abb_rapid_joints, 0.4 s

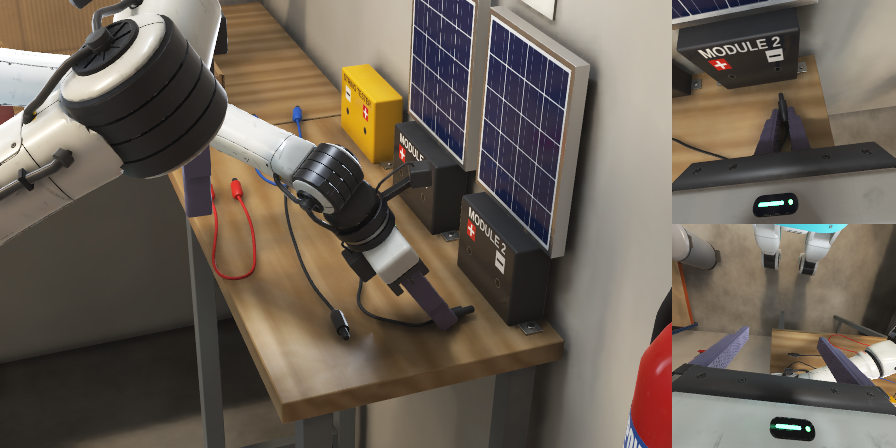R joints 120 12 -88 92 -60 98 -98, 373 3 285, 0 0 -100, 0 100 0, 128. L joints 75 12 -86 68 -136 70 67, 676 56 17, 57 4 -82, 6 -100 0, 16. Torso joints 363. Camera 260 -918 767, 24 83 -51, 96 -27 1
T_ROB_R: MoveAbsJ [120.5,12.3,-87.5,91.5,-59.7,97.6,-98.0], vmax, fine, tool0;
T_ROB_R: g_MoveTo 128.0;
T_ROB_L: MoveAbsJ [74.8,11.6,-85.5,67.7,-135.8,69.6,66.5], vmax, fine, tool0;
T_ROB_L: g_MoveTo 15.6;
Set_torso [363.1];

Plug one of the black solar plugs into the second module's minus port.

T_ROB_L: g_MoveTo 0.4;
